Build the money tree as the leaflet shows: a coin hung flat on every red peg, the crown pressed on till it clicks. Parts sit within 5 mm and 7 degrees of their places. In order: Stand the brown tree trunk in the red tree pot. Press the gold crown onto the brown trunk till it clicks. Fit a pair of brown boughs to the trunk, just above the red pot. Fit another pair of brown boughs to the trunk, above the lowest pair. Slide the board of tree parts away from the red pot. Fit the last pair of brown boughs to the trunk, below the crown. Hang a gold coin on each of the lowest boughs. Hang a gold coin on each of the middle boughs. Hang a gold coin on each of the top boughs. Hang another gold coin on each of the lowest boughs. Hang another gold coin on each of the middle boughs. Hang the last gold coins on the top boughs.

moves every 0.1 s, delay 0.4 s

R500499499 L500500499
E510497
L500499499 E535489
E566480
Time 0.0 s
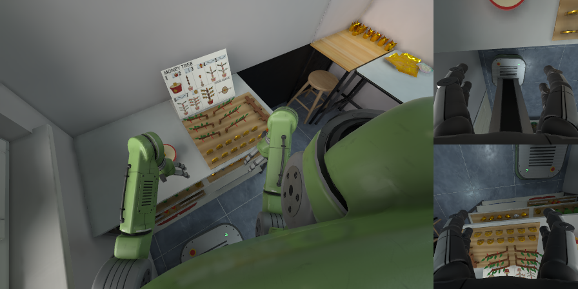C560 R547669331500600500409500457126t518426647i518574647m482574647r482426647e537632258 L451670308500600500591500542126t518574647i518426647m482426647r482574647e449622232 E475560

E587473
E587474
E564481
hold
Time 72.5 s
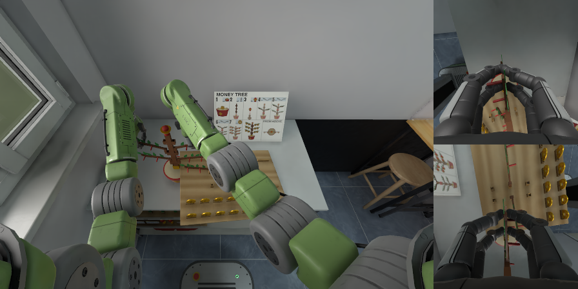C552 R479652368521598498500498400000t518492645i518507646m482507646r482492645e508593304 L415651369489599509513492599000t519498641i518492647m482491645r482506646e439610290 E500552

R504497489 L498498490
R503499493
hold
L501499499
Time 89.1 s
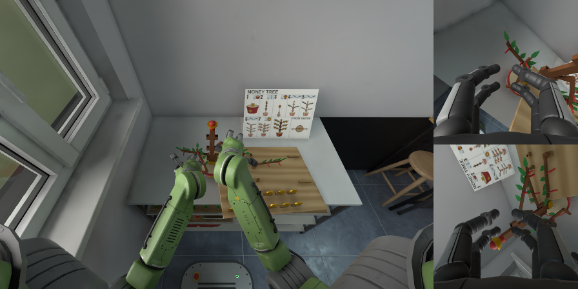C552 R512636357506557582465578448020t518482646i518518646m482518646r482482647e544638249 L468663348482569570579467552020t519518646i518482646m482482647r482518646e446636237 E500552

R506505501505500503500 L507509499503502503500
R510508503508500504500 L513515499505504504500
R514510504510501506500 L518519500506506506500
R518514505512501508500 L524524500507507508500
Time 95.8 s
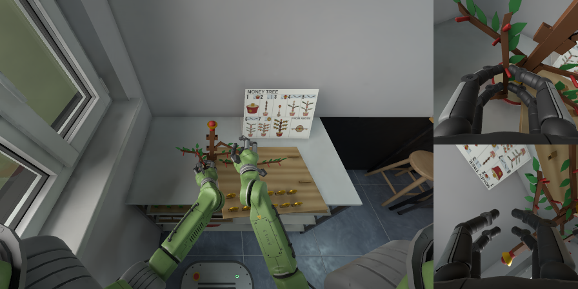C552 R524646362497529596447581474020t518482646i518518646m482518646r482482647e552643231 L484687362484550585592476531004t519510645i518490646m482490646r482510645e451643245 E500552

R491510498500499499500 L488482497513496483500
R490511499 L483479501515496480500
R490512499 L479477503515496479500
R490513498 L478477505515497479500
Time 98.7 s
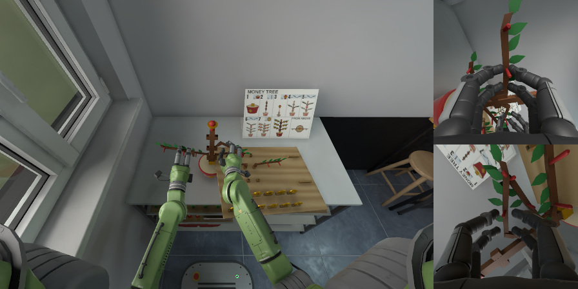C552 R512665371496530595448581472020t518482646i518518646m482518646r482482647e548646242 L464653359502500600529404500004t519510645i518490646m482490646r482510645e444645222 E500552

R499500500
R499501502501501500500
R499501503
R499501503
R500501503
R501501503
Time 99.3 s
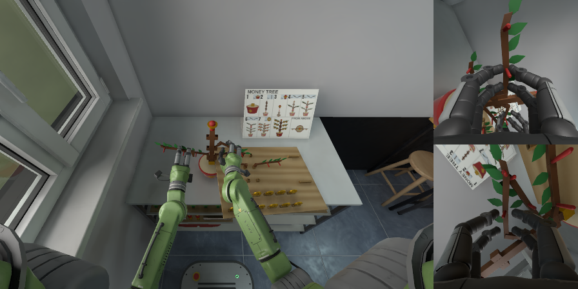C552 R512665372496530595448581472020t518482646i518518646m482518646r482482647e548646242 L464653359502500600529404500004t519510645i518490646m482490646r482510645e444645222 E500552

hold
R500499500
hold
hold
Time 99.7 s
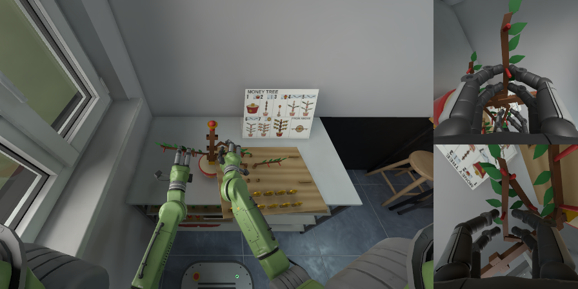C552 R512666373497530595448581473020t518482646i518518646m482518646r482482647e547646244 L464653359502500600529404500004t519510645i518490646m482490646r482510645e444645222 E500552

hold
Rt500504500i500497501m500496500r500505500
Ri500496501
Rt500505500i500496500m500495500r500506500
Rt500505500i500494500m500495500r500506500
Rt500505500i500494500m500495500r500506500
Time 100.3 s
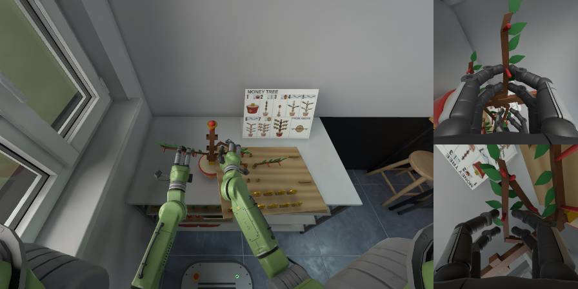C552 R512666374497530595448581473020t518482646i518518646m482518646r482482647e547646244 L464653359502500600529404500004t519510645i518490646m482490646r482510645e444645222 E500552

Rt500499500i500495500m500501500r500506500
Rt500504499i500495498m500495498r500506498
Rt500516492i500478488m500477489r500523487
Rt500527484i500464476m500463477r500537474
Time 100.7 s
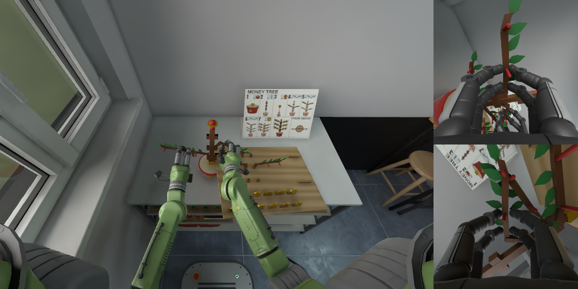C552 R512666374497530595448581473010t518487647i518514647m482514647r482488647e547646244 L464653359502500600529404500004t519510645i518490646m482490646r482510645e444645222 E500552

Rt500531480i500458469m500458470r500542468
Rt500530481i500459470
Rt500529482r500540470
hold
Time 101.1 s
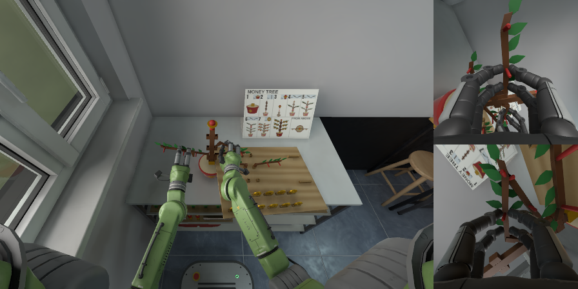C552 R512666374497530595448581473007t518488647i518511647m482513647r482490648e547646244 L464653359502500600529404500004t519510645i518490646m482490646r482510645e444645222 E500552

hold
R501498499500500499500
R501496499500500498500
R502495498501500498500
R502495498501500497500
R502495498501499496500
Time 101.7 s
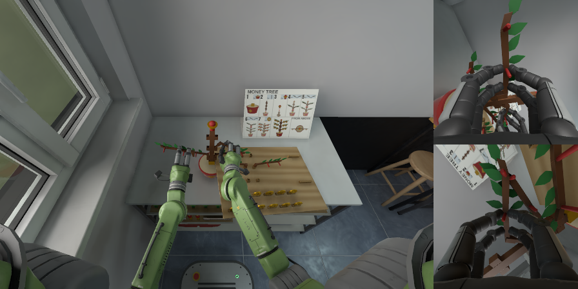C552 R512666374497530595448581473004t518490646i518510646m482511646r482492646e547646244 L464653359502500600529404500004t519510645i518490646m482490646r482510645e444645222 E500552

R501495499502499496500
R501495499502500495500
R500495499502500494500
R500495499502500494500
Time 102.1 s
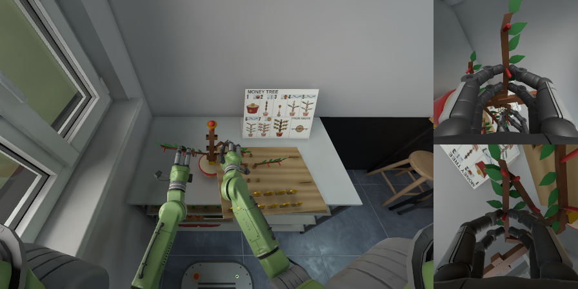C552 R512664374498529596451583474004t518490646i518510646m482511646r482492646e547646244 L464653359502500600529404500004t519510645i518490646m482490646r482510645e444645222 E500552

R500495498502499494500
R500494498503499493500
R500495499503499493500
R499495499503499492500
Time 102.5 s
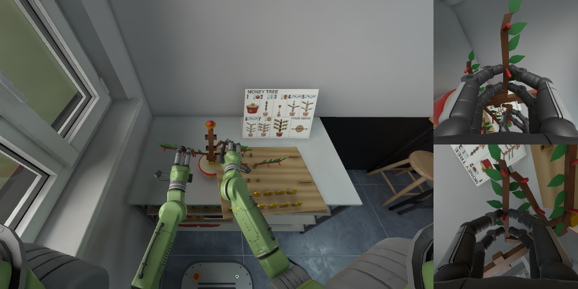C552 R513662373499527596457587475004t518490646i518510646m482511646r482492646e547646244 L464653359502500600529404500004t519510645i518490646m482490646r482510645e444645222 E500552

R498495499503499491500
R498496499503500491500
R498496499503500491500
R498495498503499491500
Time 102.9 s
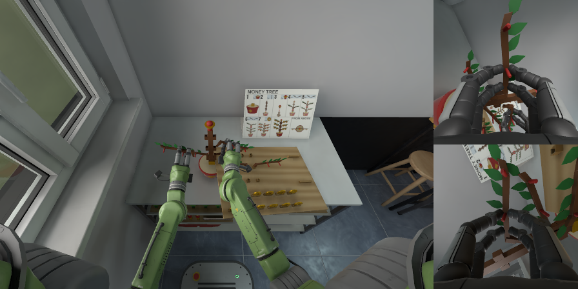C552 R513660373500524597467592478004t518490646i518510646m482511646r482492646e547646244 L464653359502500600529404500004t519510645i518490646m482490646r482510645e444645222 E500552

R498495498503499491500
R498496498503499491500 Lt499473484i500541469m500541470r501462475
R498496499503499491500
R498496499504499491500
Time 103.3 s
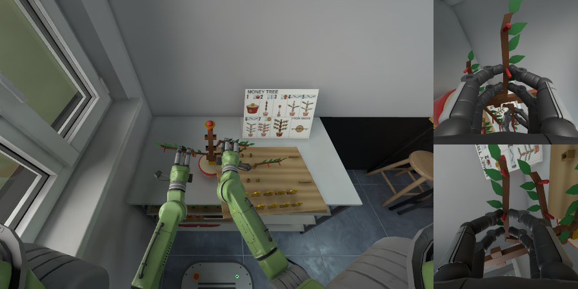C552 R512659373503519598479596482004t518490646i518510646m482511646r482492646e547646244 L464653359502500600529404500004t519510645i518490646m482490646r482510645e444645222 E500552

R497496498504499491500
R497496498503499491500
R497495499503499492500
R498496499503499493500
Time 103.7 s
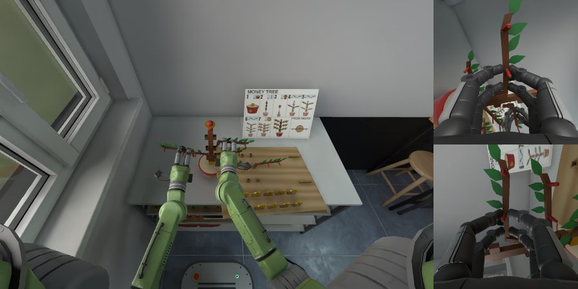C552 R511657373503515599493599485004t518490646i518510646m482511646r482492646e547646244 L464653359502500600529404500004t518510645i518490646m482490646r482510645e444645222 E500552

R498498498502500495500
R499499498501500497500
hold
hold
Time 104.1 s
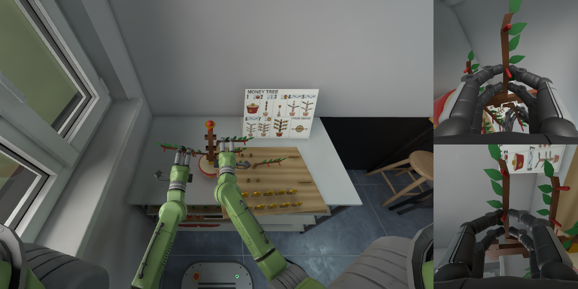C552 R510655373503510599506599490004t518490646i518510646m482511646r482492646e547647244 L464653359502500600529404500004t518510645i518490646m482490646r482510645e444645222 E500552

hold
hold
R501500499
hold
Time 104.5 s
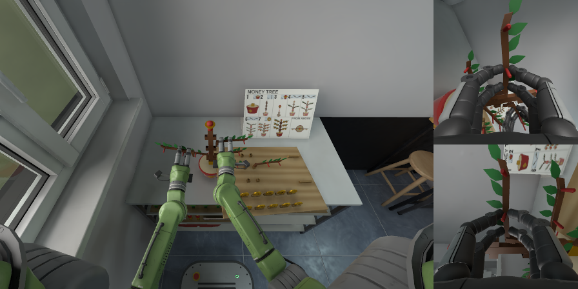C552 R509655373504508600511599492004t518490646i518510646m482511646r482492646e547647244 L464653359502500600529404500004t518510645i518490646m482490646r482510645e444645222 E500552

hold
R501499499
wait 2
R499499499500500499500
R497499499500500497500
R496499500501500496500
R495499500502500496500
R495500500501500497500
R496501500501500498500
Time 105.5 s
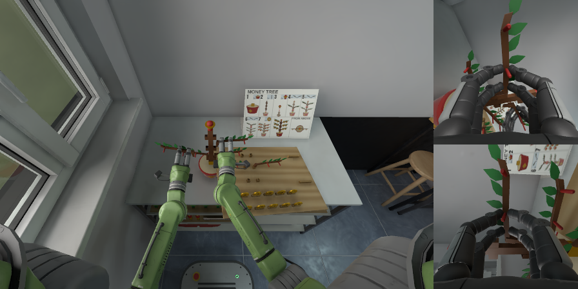C552 R509655373504508600512599492004t518490646i518510646m482511646r482492646e547647244 L464653359502500600529404500004t518510645i518490646m482490646r482510645e444645222 E500552

R498503500501500498500
R500505499
R500504499
R500504499
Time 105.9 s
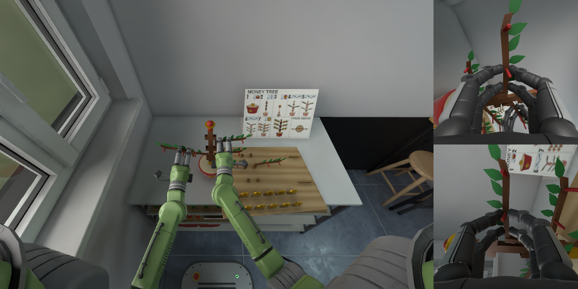C552 R507655373504506600517598493004t518490646i518510646m482511646r482492646e546647245 L464653359502500600529404500004t518510645i518490646m482490646r482510645e444645222 E500552

R500504499500500499500
R500505499t500528483i500458469
R500505499500500499500
R500504499500500499500
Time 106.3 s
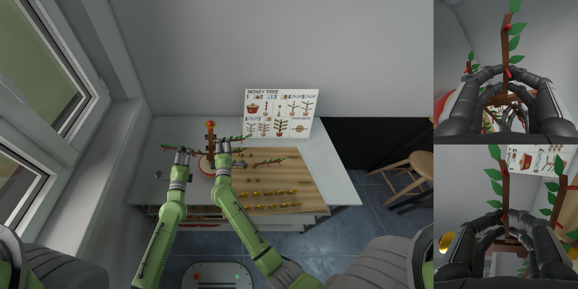C552 R507657373504505600519598494004t518490646i518510646m482511646r482492646e546647246 L464653359502500600529404500004t518510645i518490646m482490646r482510645e444645222 E500552

R500503499
hold
hold
hold
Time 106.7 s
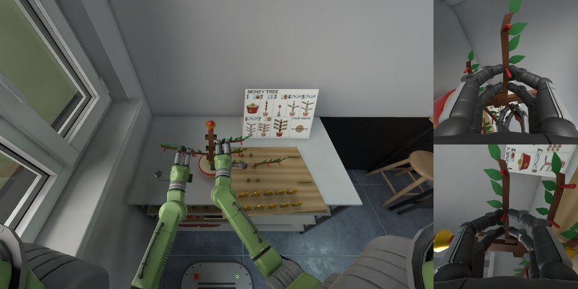C552 R507659373504505600520598494004t518490646i518510646m482511646r482492646e545647246 L464653359502500600529404500004t518510645i518490646m482490646r482510645e444645222 E500552

Rt500515493i500476488m500477489r500523488
Rt500499500i500499500m500499500r500501500
Ri500501500m500501500r500499500
Rt500499500i500501500m500501500
Rt500499499i500501499m500501499r500499499
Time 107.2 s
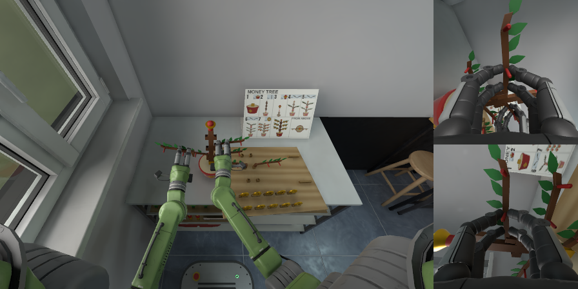C552 R506660373504505600520598494004t518490646i518510646m482511646r482491646e545647247 L464653359502500600529404500004t518510645i518490646m482490646r482510645e444645222 E500552

Rt500498499i500502499m500502499r500499499
Rt500495500i500506500m500505500r500493500
Rr500493500
Rm500502501r500495500
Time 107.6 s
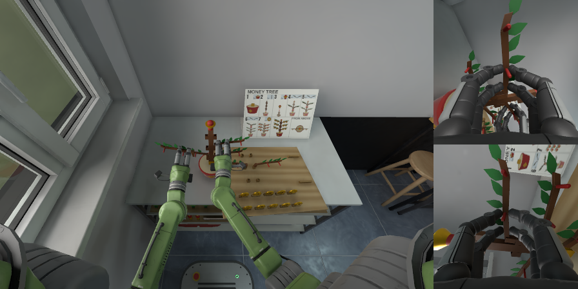C552 R506660373504505600521598494009t518487646i518513647m482514646r482489647e545647246 L464653359502500600529404500004t518510645i518490646m482490646r482510645e444645222 E500552

Ri500501500
hold
hold
R500498492
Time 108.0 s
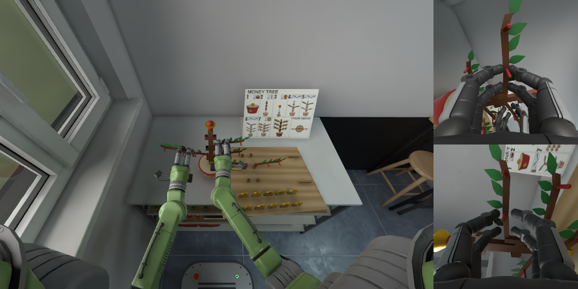C552 R506660373504505600521598494019t518483646i518518647m482518646r482483647e545647246 L464653359502500600529404500004t518510645i518490646m482490646r482510645e444645222 E500552

R500498485
R500497480
R501496478 L501499499
R506495478 L506499503501500498500
R514495479 L512500509501499496500
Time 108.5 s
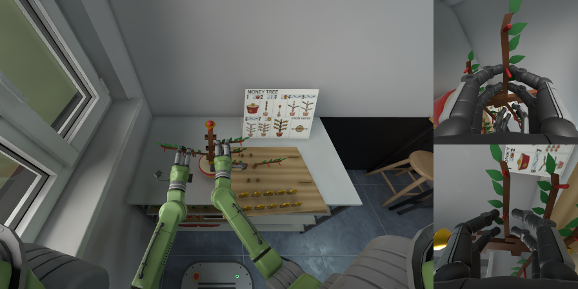C552 R506660371504506600521598494020t518482646i518518647m482518647r482482646e546647245 L464653359502500600529404500004t518510645i518490646m482490646r482510645e444645222 E500552

R526495481 L518501514500499495500
R534495483 L521502517500499495500
R529496487 L520501519500500496500
R518497491 L516500520
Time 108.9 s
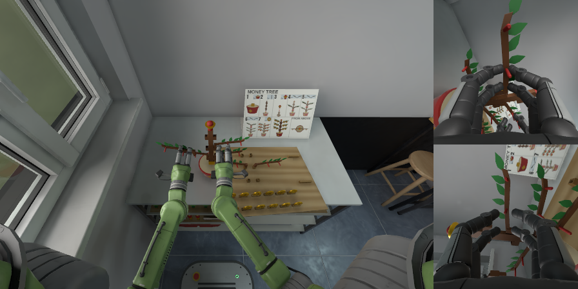C552 R507658364504506600521598494020t518482646i518518647m482518647r482482646e550647240 L465653360502500600528404499004t518510645i518490646m482490646r482510645e444645223 E500552

R507497495 L510500518499500499500
L507500513
L504500506
L501500502t501473484i499541468m499541469
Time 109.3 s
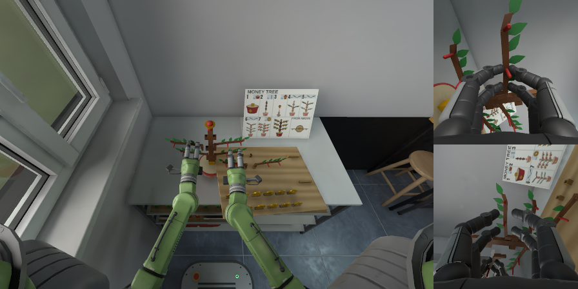C552 R519657356504506600520598494020t518482646i518518647m482518647r482482646e556645229 L473654368501499600521402499004t518510645i518490646m482490646r482510645e445647233 E500552

Li499541468m499541469
Li499541469r499463476
L500499498
hold
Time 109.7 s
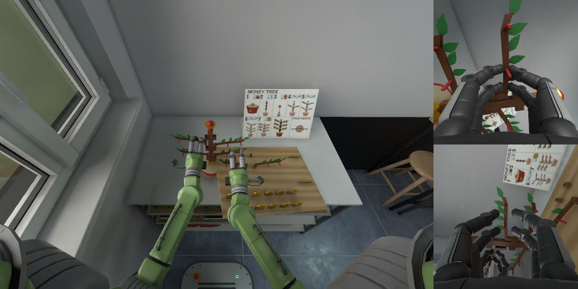C552 R521656356504505600520598494020t518482646i518518647m482518647r482482646e557645227 L476654373501500600520402500004t518510645i518490646m482490646r482510645e448647239 E500552

L501500499
L502502500501500501500
L503503500
L503503500500500501500
L502503500
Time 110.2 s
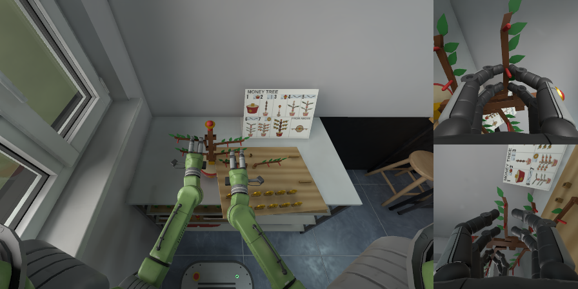C552 R521656356504505600521598494020t518482646i518518647m482518647r482482646e557645227 L476654373501500600520402500004t519510645i518490646m482491645r482510645e448647239 E500552

L500504500500500501500
L500505499
L500505499
L500505499500500501500
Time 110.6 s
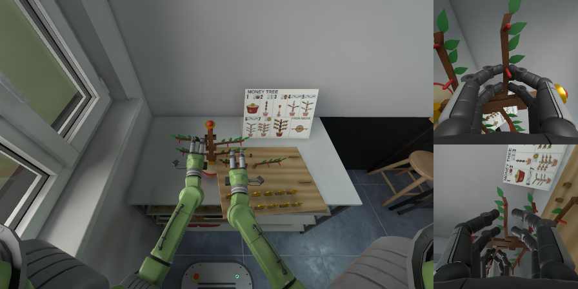C552 R521656356504505600521598494020t518482646i518518647m482518647r482482646e557645227 L477655373501499600521402499004t519510645i518490646m482491645r482510645e448648240 E500552

L500504499
L500504499500500501500
L500505499500500501500
L500504499
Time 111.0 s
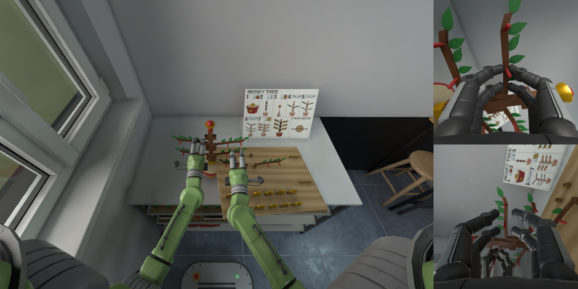C552 R521656356504505600521598494020t518482646i518518647m482518647r482482646e557645227 L477658374501499600522403499004t519510645i518490646m482491645r482510645e448648240 E500552

hold
hold
Lt500479489i500533478m500533479r500470483
Lt500493497i500513495m500512495r500489496
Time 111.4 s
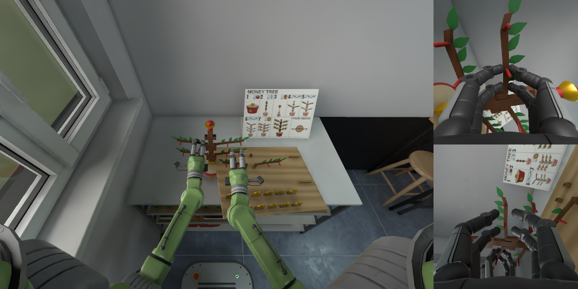C552 R521656356504505600520598494020t518482646i518518647m482518647r482482646e557645227 L477660374501500600524403499004t519510645i518490646m482491645r482510645e448648241 E500552

Lt500501500i500500501m500499500r500500501
Lt500501500i500499500r500501500
Lt500501499i500499499m500499499r500501499
Lt500501499i500498499m500499499r500501499
Lt500502499i500497499m500497499r500502499
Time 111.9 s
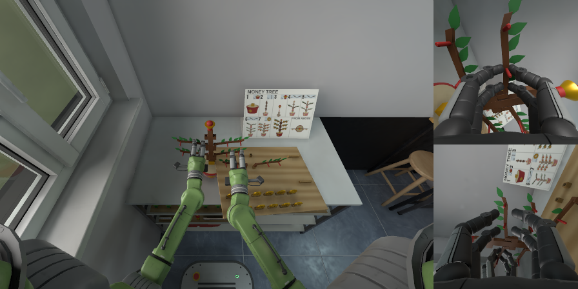C552 R521656356504505600521598494020t518482646i518518647m482518647r482482646e557645227 L477660374501500600524403499005t519511645i518490646m482490646r482511646e448648241 E500552

Lt500502500m500498500r500502500
Lt500501500i500499500
Lt500501501i500497501m500497501r500502501
Lt500502501m500497501r500502501
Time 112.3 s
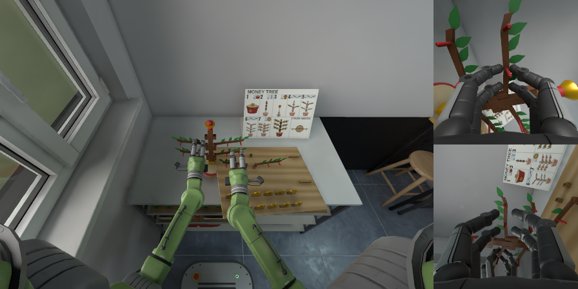C552 R521656356504505600521598494020t518482646i518518647m482518647r482482646e557645227 L477660374501500600524403499010t519513645i518488646m482488646r482513646e448648241 E500552

Li500497501m500497501r500502501
Lt499502501
L500499498r500501500
L500499493m500499500r500501500
L500498487
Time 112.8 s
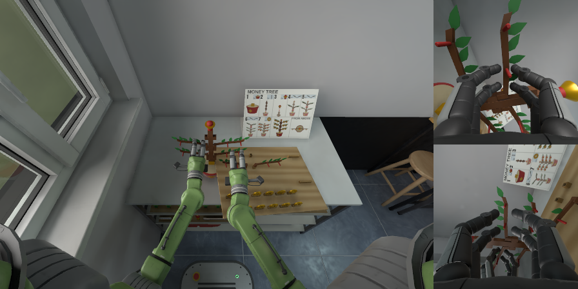C552 R521656356504505600520598494020t518482646i518518647m482518647r482482646e557645227 L477660374501500600524403499016t519516646i518484646m482484646r482516646e448648241 E500552

L500498483
R500500498 L500498480
R499503496500499500500 L499499479
R498507493499499501500 L497502478500500500500
R496515488499498503500 L493510476499499500500
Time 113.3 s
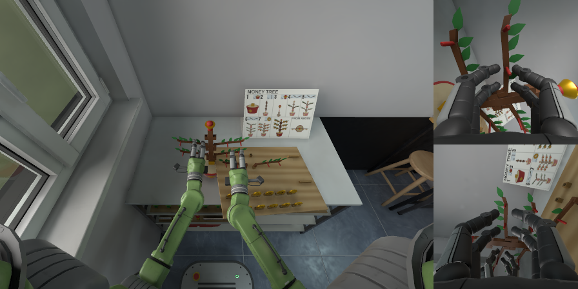C552 R521656356504505600520598494020t518482646i518518647m482518647r482482646e557645227 L477660371501500600524403500019t518518646i518482647m482483647r482517646e447648238 E500552

R494521483499498504500 L489517475498498499500
R493523482499498504500m500501500 L488519476498498499500
R493521483499498504500 L489517478499498499500
R495515487499498503500 L492512483499498499500
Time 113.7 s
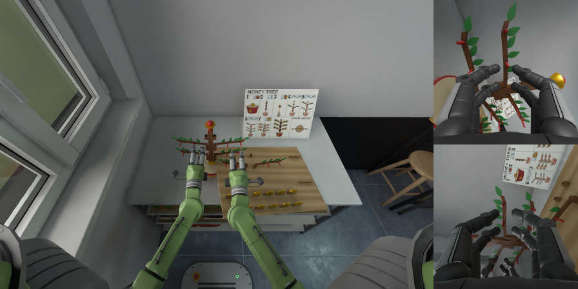C552 R520658355503506600520598494020t518482646i518518647m482518647r482482646e558645226 L477661363501500600524403500019t518518646i518482647m482482647r482518646e444647232 E500552

R497510492499499502500 L495508489
R499505496 L497504495
hold
hold
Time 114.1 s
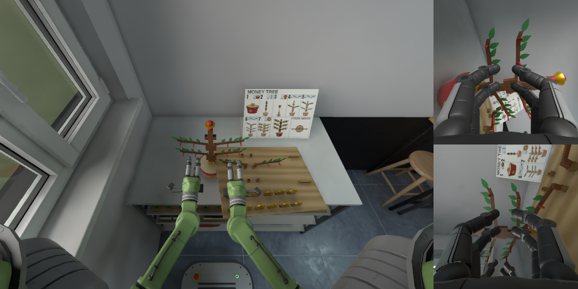C552 R517667348500507600514599493020t518482646i518518647m482518647r482482646e561645224 L472668353498503600523403503019t518518646i518482647m482482647r482518646e439646224 E500552

hold
hold
hold
R499500500
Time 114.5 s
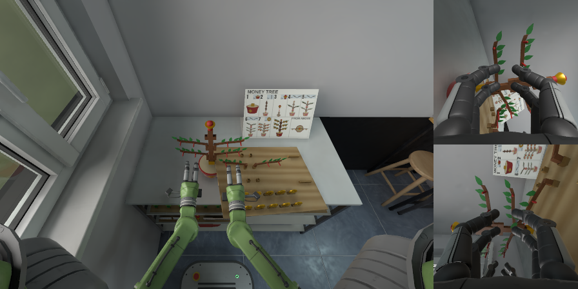C552 R517670346499508600513599492020t518482646i518518647m482518647r482482646e562645224 L471670350497504600522403504019t518518646i518482647m482482647r482518646e438645222 E500552

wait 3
B500498500
B499491500
B498482500
R503500499500500501500 B497472500
B496462500
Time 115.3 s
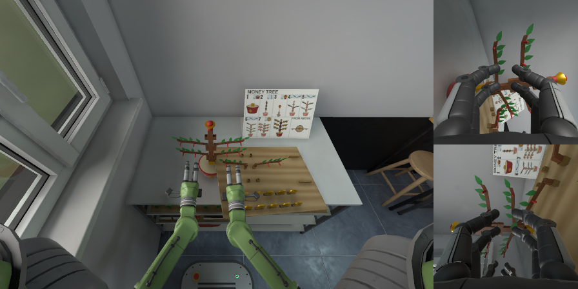C552 R516670346499508600513599492020t518482646i518518647m482518647r482482646e562645224 L471670350497504600522403504019t518518646i518482647m482482647r482518646e438645222 E500552

B495454499
B494447499
B493443499
B493439500
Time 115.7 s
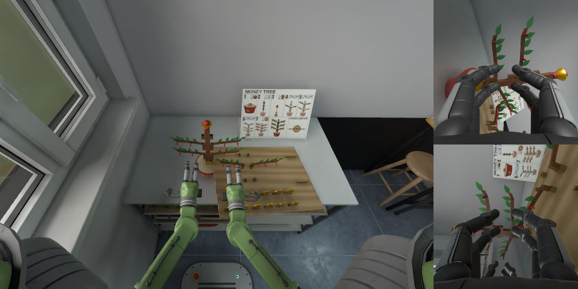C552 R517670346499508600513599492020t518482646i518518647m482518647r482482646e566645224 L472670350497504600522402504019t518518646i518482647m482482647r482518646e442645222 E500552

B493437500
B493437499
B493438499
B493440499
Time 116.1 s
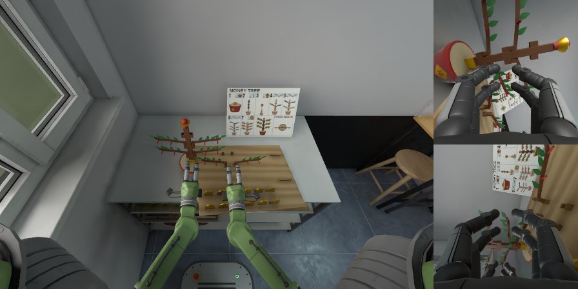C552 R517670346499509600512599492020t518482646i518518647m482518647r482482646e566645223 L471670350497504600522403504019t518518646i518482647m482482647r482518646e442645222 E500552

B494445500
B494451500
B495458500
B496467499
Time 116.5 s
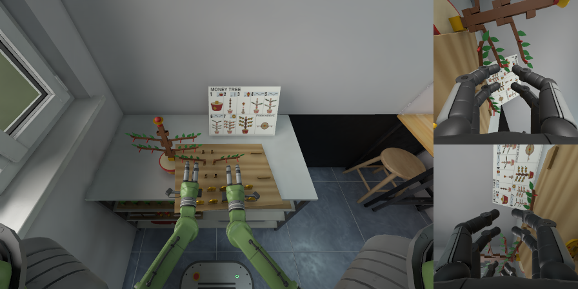C552 R516670346499508600512599492020t518482646i518518647m482518647r482482646e562645224 L470670350497504600522403504019t518518646i518482647m482482647r482518646e438645222 E500552

B498476499
B499485500
hold
hold
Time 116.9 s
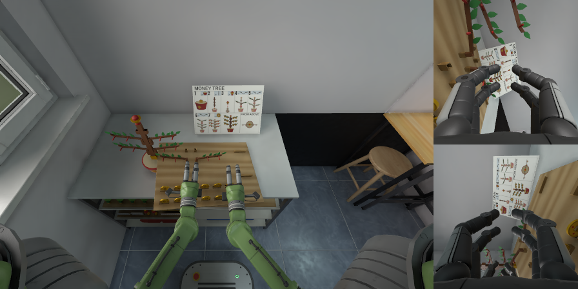C552 R516670346499508600512599492020t518482646i518518647m482518647r482482646e560645224 L470670350497504600522403504019t518518646i518482647m482482647r482518646e437645222 E500552

hold
hold
hold
hold
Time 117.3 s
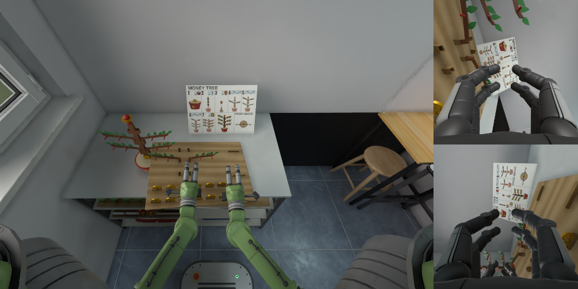C552 R515670346499508600512599492020t518482646i518518647m482518647r482482646e560645224 L470670350497504600522403504019t518518646i518482647m482482647r482518646e437645222 E500552

R500503495500499501500 L500501493500499500500
R498507490499499503500 L496504484499498500500
R495512484498498504500 L492507474498497499500
R492516478497497505500 L490509465497496498500
